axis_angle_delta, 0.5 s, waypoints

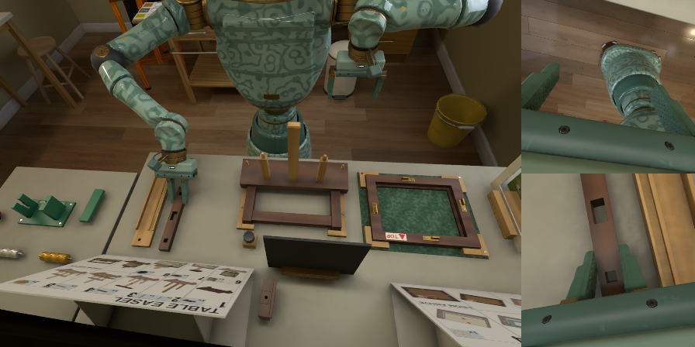R 601 -234 869, 57 0 -82, 0 -100 0, 27. L 328 251 1044, 0 0 -100, 0 -100 0, 110. Base. Camera 991 116 1584, -57 -13 -81, -12 99 -8

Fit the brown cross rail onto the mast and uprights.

right position: 3.3 8.1 17.0; rotation: 0.09 0.29 0.95 22.6; gripper: 1.7
left position: 0.0 0.0 0.0
base: 0.0 0.0 0.0
